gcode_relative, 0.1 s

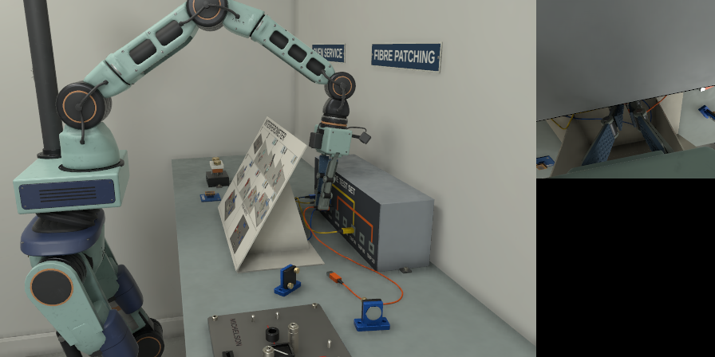R 576 -106 86, -16 -6 -99, 9 -99 5, 12. Base. Camera 226 -1198 460, 19 95 -27, 98 -20 -1

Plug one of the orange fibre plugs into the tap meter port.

G91 G1 X-0.4 Y2.5 Z-1.5 A0.0 B0.2 C-1.0 S0.3
